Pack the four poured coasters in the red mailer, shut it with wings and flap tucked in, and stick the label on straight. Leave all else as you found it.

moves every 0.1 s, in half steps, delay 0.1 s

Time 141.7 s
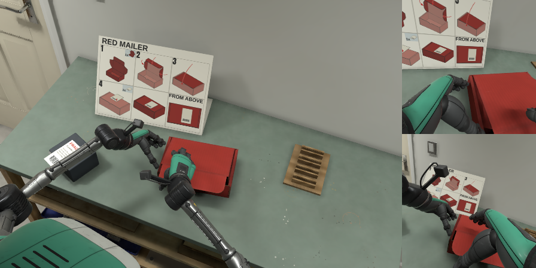C552 R483787438467587537532473591096t515488623i521606624m504606625r487607622l472602604e544777335 L474803467564573477492477403096t515512623i521395624m504394626r488393622l472396602e376774399

R519532515503488500500 L506510497
R515524511501490499500 L504514498
R512518508501492499500 L501516499
R509514508500494500500 L500516500500502500500
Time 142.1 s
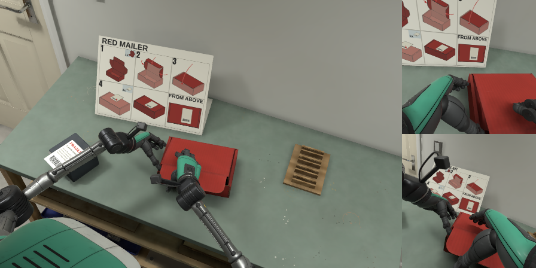C552 R486794441464586536524472593096t515488623i521606624m504606625r487607622l472602604e545778332 L476806467564574480496477403096t515512623i521395624m504394626r488393622l472396602e377775399

R507514507501496501500 L500514500
hold
R503502500500498500500
Lt495497501
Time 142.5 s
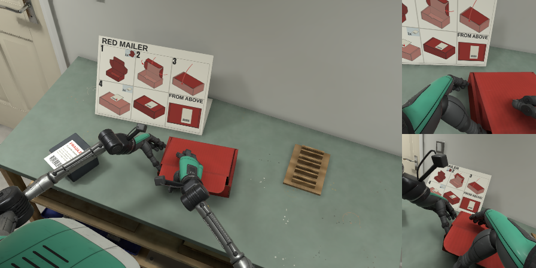C552 R487796442463586535522471593096t515488623i521606624m504606625r487607622l472602604e546778332 L475807467564573479495476403096t519514622i521395624m504394626r488393622l472396602e377776398

R500500500
Lt494496501
Lt493496501
Lt493495501
R499500499 Lt492495501
hold
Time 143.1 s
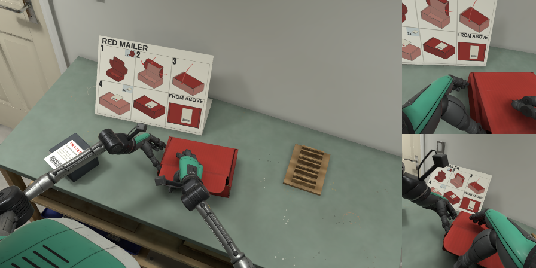C552 R487796442463586535521471593096t515488623i521606624m504606625r487607622l472602604e546778332 L475807467565573479495476403096t517514623i521395624m504394626r488393622l472396602e377776399

Lt492495501
hold
Lt492494501
R500500506
R499502513 Lt492494501
R501506514507500498500
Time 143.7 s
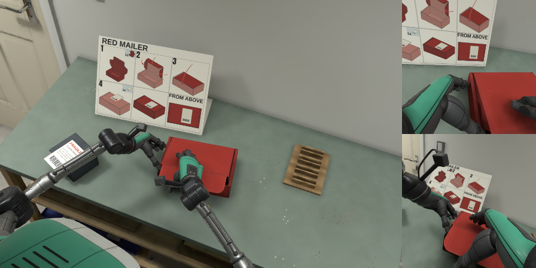C552 R487796443463586535521471593096t515488623i521606624m504606625r487607622l472602604e545778332 L476807467565573479495476403096t516513623i521395624m504394626r488393622l472396602e377776399

R502508510515500495500
R503508508520502493500 Lt492494501
R503508511518502492500
R504504517514502491500t499504501e493508502
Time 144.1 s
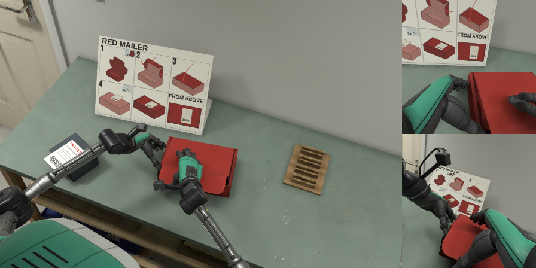C552 R487797444466583544520461590096t516484622i521606624m504606625r487607622l472602604e545780331 L476807467565573479495476403096t516512623i521395624m504394626r488393622l472396602e377776399

R504500522508504488500e492500512
R504500520505504491500t499508503
Rt499510504
Rt499510503 Lt491496500
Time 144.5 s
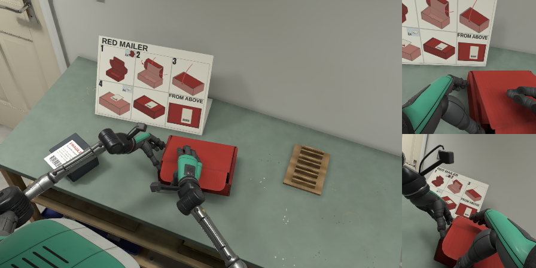C552 R488797448472582549519455587096t515484622i521606624m504606625r487607622l472602604e543781332 L475806467565573479495476403096t516511623i521394624m504394626r488393622l472396602e377776399

Rt500508502 Lt491496500
Rt500507502
hold
Lt491497500
R502502504
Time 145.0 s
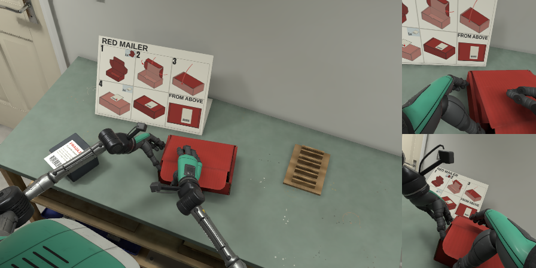C552 R488797447472582549519455587096t515488623i521606624m504606625r487607622l472602603e543782332 L476806467565573479496476403096t516511623i521394624m504394626r488393622l472396602e377776399

R500510503506494503500 L501514499
R499518504513490504500 L501516499
R502522507515494498500 L501516499
R505520513514502491500
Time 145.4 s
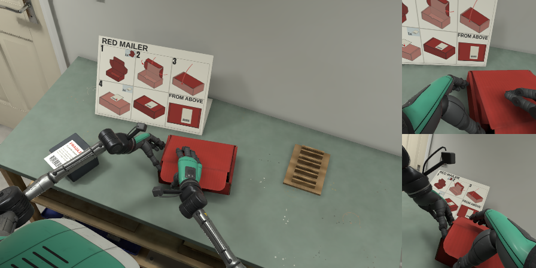C552 R487799448469579553516450585096t515488623i521606624m504606625r487607622l472602603e543783330 L475807467565573479496476403096t516512623i521394624m504394626r488393622l472396602e378776399

R506518517511506488500
R505516521508508485500 Lt490497499
R508514524505510486500t498505502
R508510524501510487500 Lt489497499
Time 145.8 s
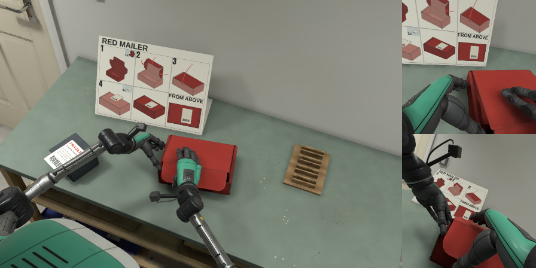C552 R488802450478578559515443581096t516488623i521606624m504606625r487607622l472603603e540787329 L475807467565573479495476403096t516512623i521394624m504394626r488393622l472396602e378776399

Rt497506502 Lt488496500
R503500508t497507502 Lt489496500
R503500506 Lt488495500
Lt488494500
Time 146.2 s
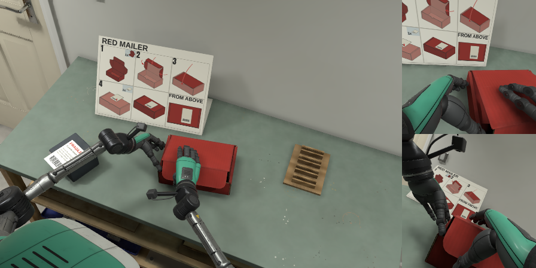C552 R489803453483579559515442580096t516488623i521606624m504606625r487607622l472603603e537788331 L476807467565573479496476403096t516513623i521394624m504394626r488393622l472396602e378776399

hold
Rt497505501 Lt488494500
R503496506
R505488507 Lt487494500i501500500
R506480508 Lt488493500
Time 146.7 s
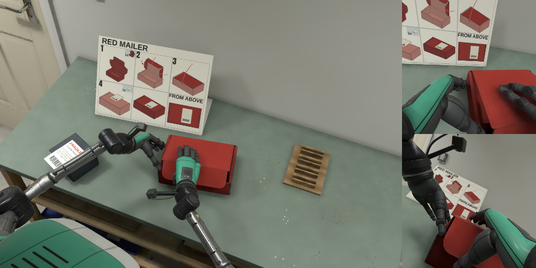C552 R489803453483579560515442580096t515489623i521606624m504606625r487607622l472603603e537788331 L476807467565573479496475403096t516512623i521394624m504394626r488393622l472396602e378776399

R506472508t498504501
R505470510 Lt489493500
R505472513 Lt490494500
R506476517t498504501
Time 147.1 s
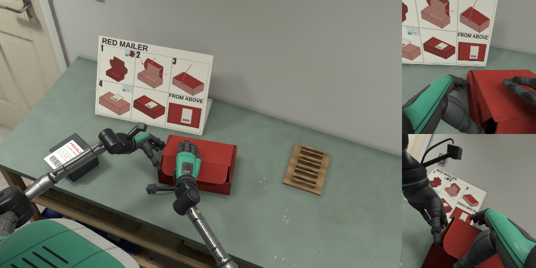C552 R489797454483579560515442580096t515488623i521606624m504606625r487607622l472603603e538786333 L476807467565573479496475403096t516512623i521394624m504394626r488393622l472396602e378776399

R506480517
R506482517 Lt490495500
R506488517 Lt491495500
Lt492495500i500501500
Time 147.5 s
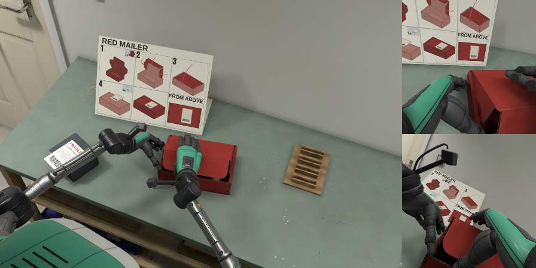C552 R490793456484579560515442580096t515488623i521606624m504606625r487607622l472603603e538784336 L476807467565573479496475403096t516512623i521394624m504394626r488393622l472396602e378776399

Rt497505501 Lt493495500
Lt494495500
R504500504 Lt495496500
Lt496496500i500501500
Rt498504501 Li500503501
Lt494496500i500504501
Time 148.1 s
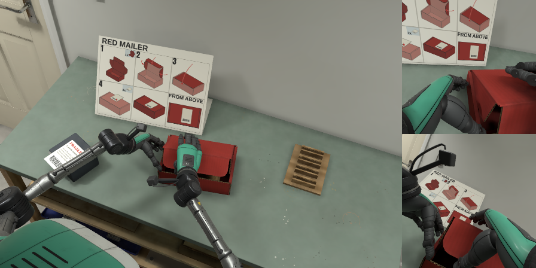C552 R490793457484579560515442580096t515490623i521606624m504606625r487607622l472603603e537783336 L475807467565573478495476403096t519511622i521394624m504394626r488393622l472396602e378776399

Lt496497501i500505502
Rt498505500 Lt494497501i500506502
Rt498504500 Lt495496501i500506502
Rt498503500 Li500505501
Rt498501500 Lt493495500
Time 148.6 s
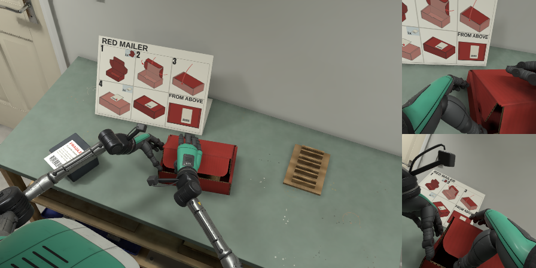C552 R490793457484579560515442580096t515491623i521606624m504606625r487607622l472603603e537783336 L475807467565573479495476403096t520512622i521399626m504394626r488393622l472396602e377776399

Rt498501500 Lt492496500
Li501503501
Lt493495501i501504501
Rt498501500
hold
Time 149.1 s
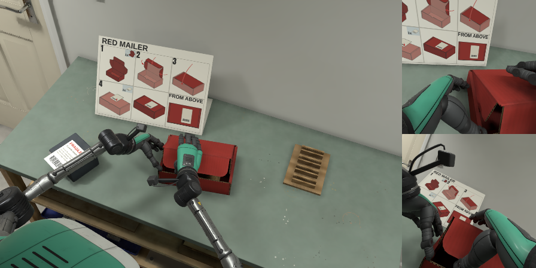C552 R490793457484579560515442580096t515491623i521606624m504606625r487607622l472603603e537783336 L475807467565573479496476403096t520512622i520402626m504394626r488393622l472396602e377776398

hold
Rt499502500 Lt492494501
hold
Rt499501500
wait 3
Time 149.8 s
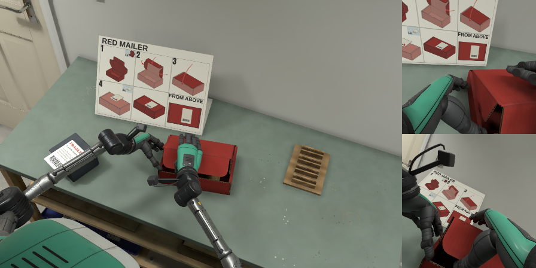C552 R490793457484579560515442580096t515491623i521606624m504606625r487607622l472603603e537783336 L475807467565573479496476403096t520512622i520402626m504394626r488393622l472396602e377776399

hold
Lt491495501
Li501504501
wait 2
Lt491494500i502503501
hold
Lt491495500
Lt492496500
Li502503500
Li502502500
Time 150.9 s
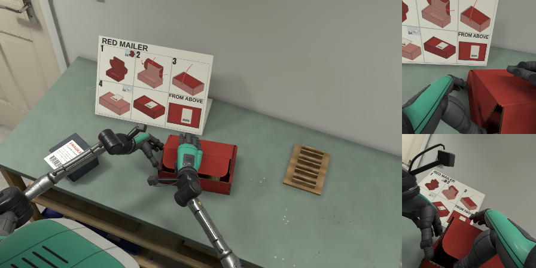C552 R490793457484579560515442580096t516491623i521606624m504606625r487607622l472603603e537783336 L475807467565573479496476403096t519512622i521402626m504394626r488393622l472396602e377776398

hold
hold
Li501503501
hold
Li501504501
hold
hold
Lt491495501
hold
hold
Li501504501
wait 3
R503504511 Lt490494501
R505506518e498492511
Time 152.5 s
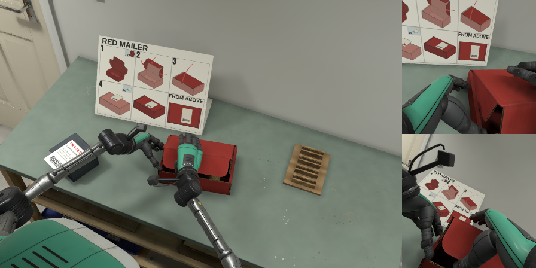C552 R490793457484579560515442580096t516491623i521606624m504606625r487607622l472603603e537783336 L475807467565573479496476403096t519512622i521402626m504394626r488393622l472396602e377776399

R505506521
R505504521 Lt490494500
R505504521 Li501503500
R504502517
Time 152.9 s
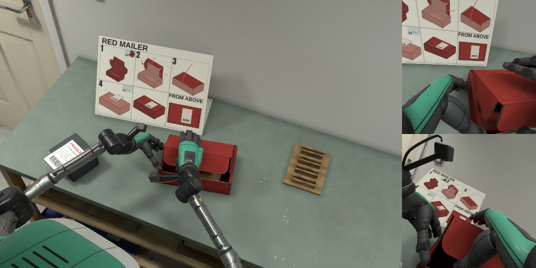C552 R491794461484579559515442580096t515490622i521606624m504606625r487607622l472603603e537782339 L475807467565573479496476403096t519512622i520402626m504394626r488393622l472396602e377776399

R501500501 Lt491495501i502503501
R498492485 Lt492495501i502506502
R496488472
R493486464 Li502503501
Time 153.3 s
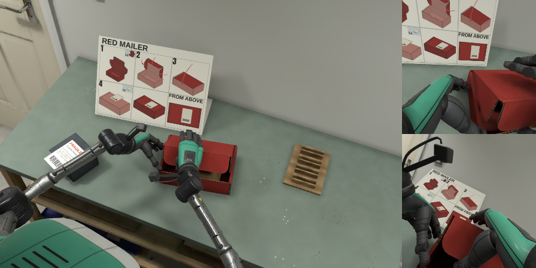C552 R490793460484579560515442580096t515491623i521606624m504606625r487607622l472603603e537782339 L475807467565573479496476403096t519513622i521403627m504394626r488393622l472396602e377776399

R492488455 Lt492494500i502502500
R491490454 Li502501500
R494496468t500498501 Li502501500
Rt501497500 Lt492494501i502501500
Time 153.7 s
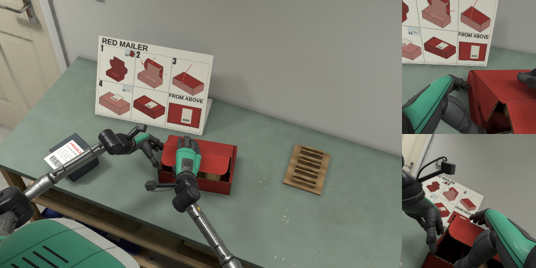C552 R489790450484578560515442580096t514491623i521606624m504606625r487607622l472603603e540784332 L475807467565573479496476403096t519512622i521402626m504394626r488393622l472396602e377776399

Rt501497500 Lt492495501
R500500503 Li501502501
hold
Li501502501
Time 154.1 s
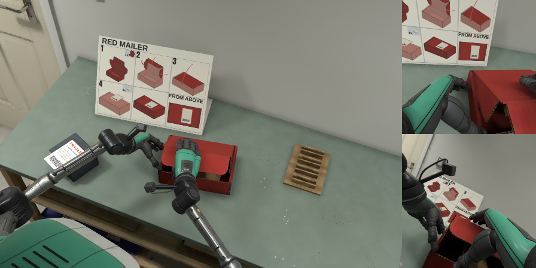C552 R489790450484579560515442580096t515488623i521606624m504606625r487607622l472603603e541784332 L475807467565573479496476403096t519512622i521403627m504394626r488393622l472396602e377776399

Li501501500
R503500503 Lt491494501i501500500
hold
Li502499500
Li502498499
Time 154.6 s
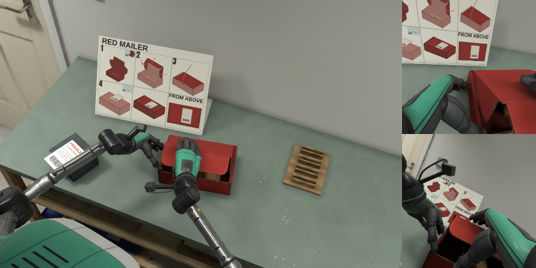C552 R489790450484579560515442580096t515488623i521606624m504606625r487607622l472603603e541784332 L475807467565573479496476403096t519512622i521402627m504394626r488393622l472396602e377776399

hold
Li502498499
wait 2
Lt490495500i501500500
hold
Li501501501
Lt491495501i502502501
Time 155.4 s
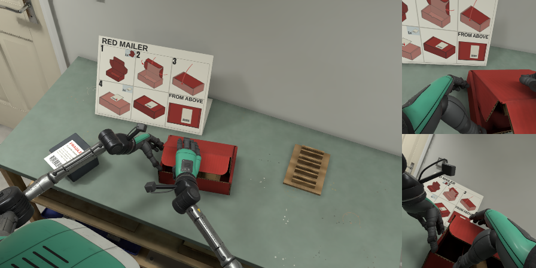C552 R489790450484579560515442580096t515488623i521606624m504606625r487607622l472603603e541784332 L475807467565573479496475403096t519511622i521401625m504394626r488393622l472396602e377776399

Li502504501
Li502503501
hold
Lt491494500i501501500
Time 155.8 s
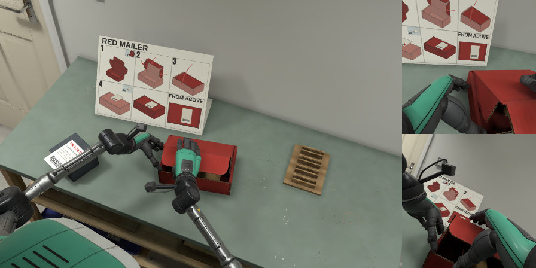C552 R489790450484579560515442580096t515488623i521606624m504606625r487607622l472603603e541784332 L475807467565573479496476403096t519513622i521402626m504394626r488393622l472396602e377776399

hold
Li502500500
Lt491495501
Lt492495501
hold
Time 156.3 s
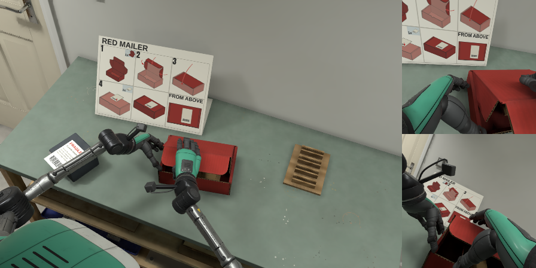C552 R489790450484579560515442580096t515488623i521606624m504606625r487607622l472603603e541784332 L475807467565573479496476403096t519512622i521402626m504394626r488393622l472396602e377776399

hold
hold
hold
Lt491495500i501500500
hold
hold
hold
Lt492496500
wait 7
Lt491496501
hold
hold
hold
Li502499500
hold
hold
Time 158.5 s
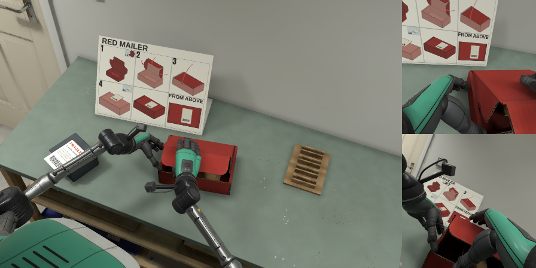C552 R489790450484579560515442580096t515488623i521606624m504606625r487607622l472603603e541784332 L475807467565573479496476403096t519512622i521401626m504394626r488393622l472396602e377776399

Lt491495500
Li501499499
hold
Lt491495500i501499499
hold
Lt492495501i501501501
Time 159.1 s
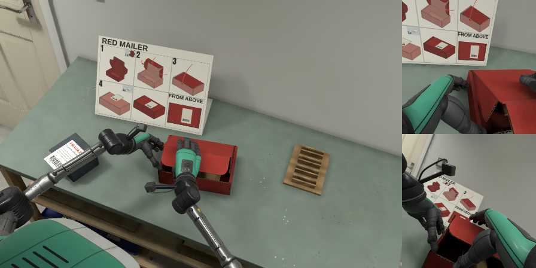C552 R489790450484579560515442580096t515488623i521606624m504606625r487607622l472603603e541784332 L475807467565573479496476403096t519512622i521401626m504394626r488393622l472396602e377776399

Li501502501
Li501503501
Li501503501
Li501504501
hold
hold
Lt491495500
hold
hold
Lt492494501
hold
hold
Li501504501
hold
hold
Lt491494501
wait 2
Lt491495501
Lt491495500
hold
Lt491494500
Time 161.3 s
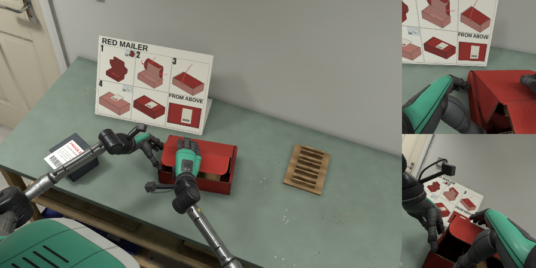C552 R489790450484579560515442580096t515488623i521606624m504606625r487607622l472603603e541784332 L475807467565573479496476403096t519512622i521402626m504394626r488393622l472396602e377776399

Lt492494501i502503501
Lt492495501
hold
R500498497t500504501i500496501m500496500r500496500l500497502e506492500 L503508497t492495500
R499486489494500503500t500509501i500491501m500491500r500490500l500496502 L503500497i501502500
R503472481486500506500i500493501m500488500r500489500l500496502 L501490499i501501500
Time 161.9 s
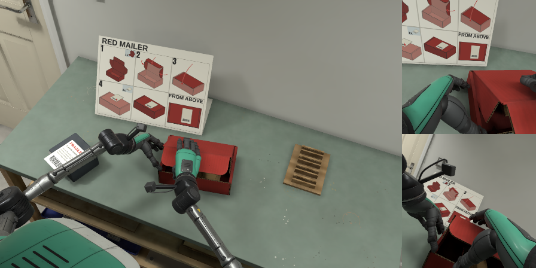C552 R489789450483579559515443580096t515490624i521603625m504604625r487604622l472601604e542782332 L475807467565573479496476403096t519512622i521402626m504394626r488393622l472396602e377776399

R506458478479498511500t500506500i500495500m500495500r500496500l500495502 L500482500i501501500
R508454480474498514500t500504500i500495500m500496500r500496500 L500480503
R505464488472498513500t500507501m500499500 L505486510503496500500t499500501
R506474497476498511500t500502500i500499500m500499500r500500499 L506496514503492500500t503503501
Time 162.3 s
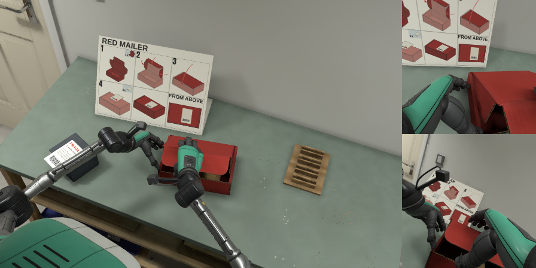C552 R490783445477585548518455587082t515498624i521595625m504595625r487597622l473593608e545777334 L475805467564574479496476403095t512508622i521403626m504394626r488393622l472396602e377775399

R507482504479498511500i500499500m500499500r500499500 L505506510t503504501
R509484505479498511500i501500500 L504512504500500500500
R507488507481498509500i500499500 L501516501500502500500t501501500
R508492510481498509500 L501516499
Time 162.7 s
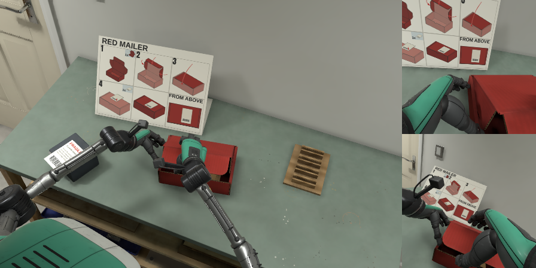C552 R491778445469590531520474594078t515500624i521593625m504594625r488594622l473591608e545770339 L476805469565574482499477403096t514512623i521403626m504394626r488393622l472396602e379775399

R508496512481498509500 L501514499500502500500i500501500
R509500517479498511500 L501512499
R514508526475498512500
R517516532474498514500 L503510497t497497501i499502501
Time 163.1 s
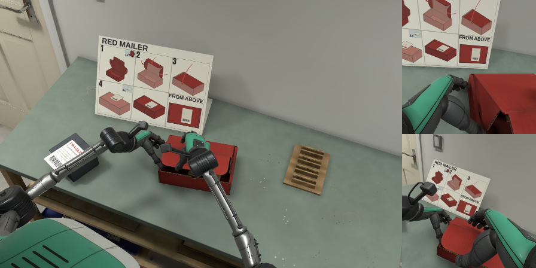C552 R492778447463591519519487597078t515500624i521593625m504594625r488594622l473591608e543767343 L476807470565574481498477403096t518514622i522403626m504394626r488393622l472396602e379776399

R513518528479498511500e479478529 Lt496497501
R508516518486500506500 Lt495496501i499501500
R503508508494500503500 Li500499499
Lt494495501i500498499
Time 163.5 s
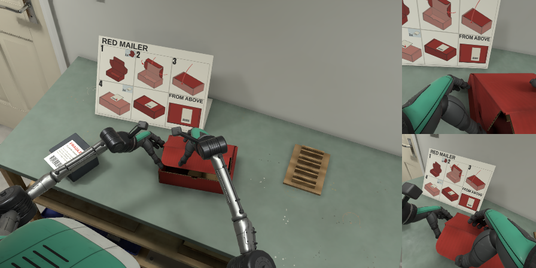C552 R494781452456590504518504598078t515500624i521593625m504594625r488594622l473591608e538763349 L476807470565574481498477403096t518515622i520404627m504394626r488393622l472396602e379776399

R503500500 Lt493495501i501494499
L501508499t493494501i501492498
Li501493498
Lt493494502i500496499
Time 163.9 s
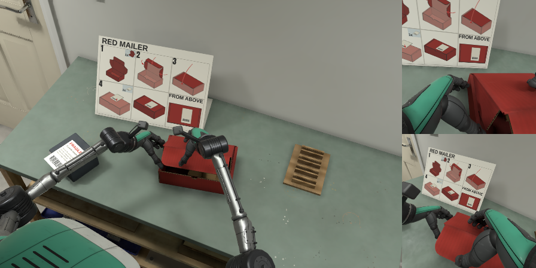C552 R494782452456590504518505598078t515500624i521593625m504594625r488594622l473591608e538763349 L476807469565573480498476403096t517514622i521397625m504394626r488393622l472396602e379776399

hold
Lt493494501
R500502500503500500500t500505500i500496500m500496500r500496500l500496501 Lt492493501
R503510500511500497500t500510500i500491500m500491500r500491500l500490501
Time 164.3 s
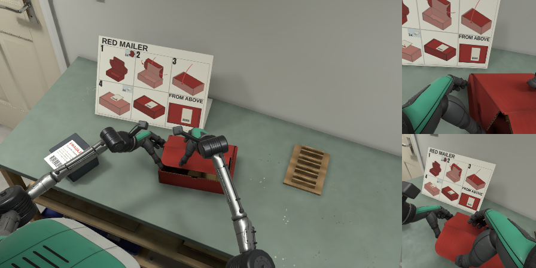C552 R494782452456590504518505598078t515500624i521593625m504593625r488594622l473591608e538763349 L476807469565573480498476403096t516513623i521394624m504394626r488393622l472396602e379776399

R506516500521500495500t500513500i500488500m500488500r500488500l499490500 Lt491493501
R504518498531500493500t499511500i500489500m500488500r500488500 Lt490493501
R503516497536500493500t500508500i500497500m500499500r500495500l499501499 Lt492493502
R500516497539500493500t500508500i500498500m500499500r500496500l500501500
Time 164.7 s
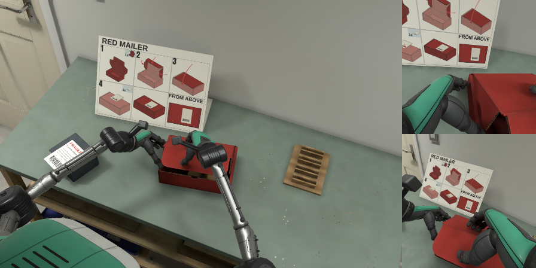C552 R495784452460589520518487597052t516512624i521579625m504580626r488580622l472580609e542770342 L476807469565573480498476403096t515513623i521394624m504394626r488393622l472396602e379776399

R500516500539500493500t500509499i500497499m500499499
R499518501539500493500t499510499i500495500l500499500
R500518503539500493500t500511499i500495500m500496500 Lt493493501
R502516504536500493500t500511499i500495500m500496500
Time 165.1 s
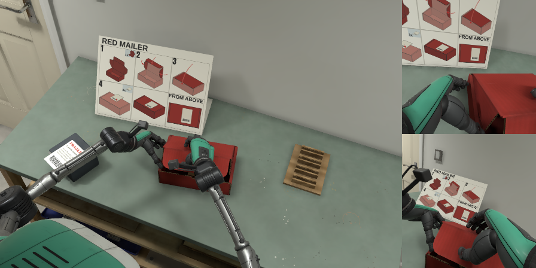C552 R495787452463583541517462591046t516517624i521577625m504580625r488578622l472581609e544777336 L476806469565573480498476403096t515512623i521394624m504394626r488393622l472396602e379776399

R502516507535500494500t500511498i500495499m500495500
R500516508531500493500t499508499r500493500l500493500
R502516510522500496500t499503499i500499500m500499500
R503518514508500500500t499502500
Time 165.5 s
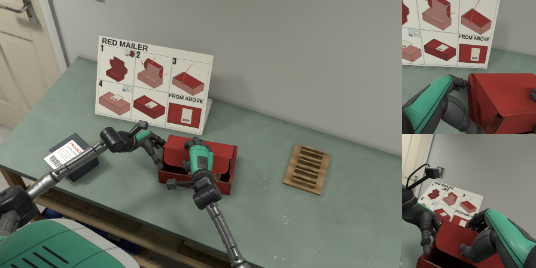C552 R495788454467571562514438578035t516523624i521572624m504575625r488575622l472576609e541787328 L476806469565573480498476403096t515512623i521394624m504394626r488393622l472396602e379776399

R505518518497500500500t499501500i500501500r500499500
Rt499500500i500502500m500501500r500499500
Rt499499500
Ri500502500m500501500
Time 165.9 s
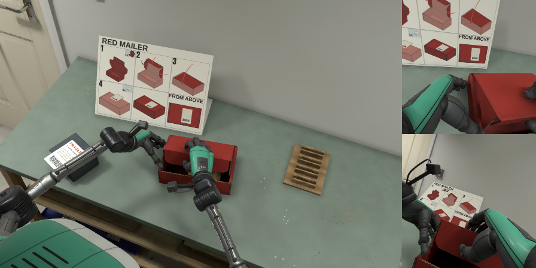C552 R496790455467571562514438577037t517522624i521572625m504575625r488572622l472573609e540786329 L476806469565573480498476403096t515513623i521394624m504394626r488393622l472396602e379776399

Rt499499500
Rm500501500
Rt498499500i500501500r500499500 Lt493492501
Rt498498501i500502501r500503500l500504500
R502512504496500502500t498496501i500503501m500501501r500506500l500507500 L500510500
